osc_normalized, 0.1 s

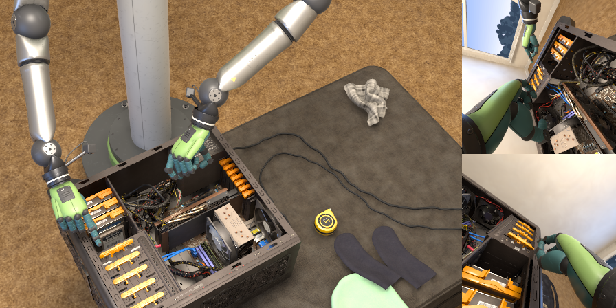R 701 -118 675, 35 20 -92, 82 40 40, 0, tips 33 78 95, 28 106 124, 5 40 64, -10 37 59, -22 37 55. L 584 147 760, 38 24 -89, -51 86 1, 32, tips 16 -14 108, 16 -79 109, 6 -43 74, -10 -40 66, -21 -39 59. Camera 1533 134 2211, -57 6 -82, 3 100 5

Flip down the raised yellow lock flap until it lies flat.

[-0.009, 0.024, -0.011, -0.011, 0.022, -0.040, 1.00, 0.000, 0.000, 0.000, 0.000, 0.000, 0.000, 0.000, 0.000, 0.000, 0.000, 0.000, 0.000, 0.000, 0.000, 0.000, -0.020, 0.029, 0.010, -0.012, 0.004, -0.001, 0.33, 0.000, 0.000, 0.000, 0.000, 0.000, 0.000, 0.000, 0.000, 0.000, 0.000, 0.000, 0.000, 0.000, 0.000, 0.000]
